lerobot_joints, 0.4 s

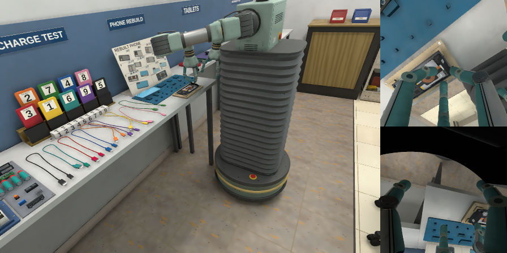R joints 68 9 -86 133 -164 136 173, 295 11 867, 11 3 -99, 25 97 6, 140, tips 0 -78 146, 68 39 146, -67 39 146. L joints 82 44 -96 129 -129 96 -38, 366 157 859, -3 -9 -100, -9 -99 9, 30, tips 0 23 146, 19 -11 147, -20 -11 147. Torso joints 349. Base. Camera -328 1200 1310, 49 -68 -54, -84 -54 -8
{"right_j1.pos": 68.0, "right_j2.pos": 8.9, "right_j3.pos": -85.6, "right_j4.pos": 133.0, "right_j5.pos": -163.7, "right_j6.pos": 136.0, "right_j7.pos": 173.1, "right_grip.pos": 99, "right_thumb_x.pos": 0.0, "right_thumb_y.pos": -78.0, "right_thumb_z.pos": 146.4, "right_index_x.pos": 67.7, "right_index_y.pos": 39.4, "right_index_z.pos": 146.4, "right_middle_x.pos": -67.5, "right_middle_y.pos": 39.2, "right_middle_z.pos": 146.4, "left_j1.pos": 81.7, "left_j2.pos": 44.2, "left_j3.pos": -96.0, "left_j4.pos": 129.2, "left_j5.pos": -129.2, "left_j6.pos": 95.7, "left_j7.pos": -38.5, "left_grip.pos": 21, "left_thumb_x.pos": 0.0, "left_thumb_y.pos": 22.9, "left_thumb_z.pos": 146.5, "left_index_x.pos": 19.4, "left_index_y.pos": -11.4, "left_index_z.pos": 146.8, "left_middle_x.pos": -19.9, "left_middle_y.pos": -11.3, "left_middle_z.pos": 146.9, "t1.pos": 348.7, "forward.pos": 0.0, "left.pos": 0.0, "turn_left.pos": 0.0}

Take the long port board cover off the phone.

{"right_j1.pos": 68.0, "right_j2.pos": 8.8, "right_j3.pos": -85.7, "right_j4.pos": 132.9, "right_j5.pos": -163.7, "right_j6.pos": 136.0, "right_j7.pos": 173.1, "right_grip.pos": 99, "right_thumb_x.pos": 0.0, "right_thumb_y.pos": -78.2, "right_thumb_z.pos": 146.1, "right_index_x.pos": 67.2, "right_index_y.pos": 39.5, "right_index_z.pos": 146.3, "right_middle_x.pos": -67.2, "right_middle_y.pos": 39.4, "right_middle_z.pos": 146.2, "left_j1.pos": 82.7, "left_j2.pos": 39.9, "left_j3.pos": -98.2, "left_j4.pos": 129.2, "left_j5.pos": -134.0, "left_j6.pos": 100.8, "left_j7.pos": -30.9, "left_grip.pos": 21, "left_thumb_x.pos": 0.0, "left_thumb_y.pos": 22.8, "left_thumb_z.pos": 146.6, "left_index_x.pos": 18.9, "left_index_y.pos": -11.3, "left_index_z.pos": 146.5, "left_middle_x.pos": -20.3, "left_middle_y.pos": -11.4, "left_middle_z.pos": 147.0, "t1.pos": 348.7, "forward.pos": 0.0, "left.pos": 0.0, "turn_left.pos": 0.0}
